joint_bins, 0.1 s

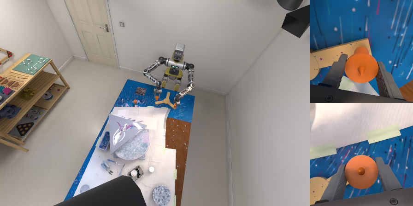R joints 67 38 -71 100 -133 74 50, 565 -135 885, 56 10 -82, 18 -98 0, 48. L joints 70 16 -62 55 -119 96 156, 579 148 844, 0 0 -100, 84 55 0, 48. Torso joints 363. Base. Camera 1725 27 2489, -55 -9 -83, -26 96 7

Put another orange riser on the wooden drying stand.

126 124 127 120 125 123 126 89 127 128 127 127 128 126 127 89 128 128 128 128
